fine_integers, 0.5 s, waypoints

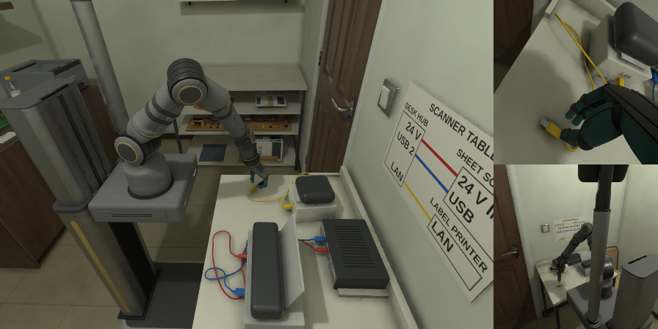R 406 139 832, -29 22 -93, 86 -37 -36, 14, tips 12 26 104, 20 53 105, 5 53 105. Base. Camera 409 -645 1494, -4 81 -59, 100 3 -2
40622,13873,83176,-23360,-15086,1779,1417,1244,2625,10434,2014,5271,10524,509,5333,10489,0,0,0

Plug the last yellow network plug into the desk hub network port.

40507,14022,80334,-23539,-15989,1381,1457,1244,2584,10437,2022,5297,10531,507,5361,10500,6,-15,3
